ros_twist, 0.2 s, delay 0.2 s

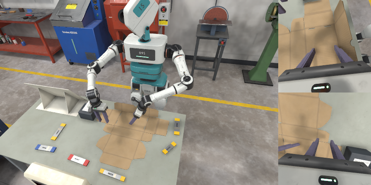R 613 -173 893, 0 10 -99, 0 -99 -10, 50. L 487 4 819, 0 -47 -88, -100 0 0, 85. Base. Camera 1276 380 1869, -70 -27 -67, -30 95 -7

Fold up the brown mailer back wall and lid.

right_twist: {linear: {x: 0.003, y: -0.002, z: -0.022}, angular: {x: 0.00, y: 0.00, z: 0.00}}
right_gripper: {position: 0.050}
left_twist: {linear: {x: 0.000, y: 0.000, z: -0.005}, angular: {x: 0.00, y: 0.00, z: 0.00}}
left_gripper: {position: 0.085}
cmd_vel: {linear: {x: 0.000, y: 0.000}, angular: {z: 0.00}}
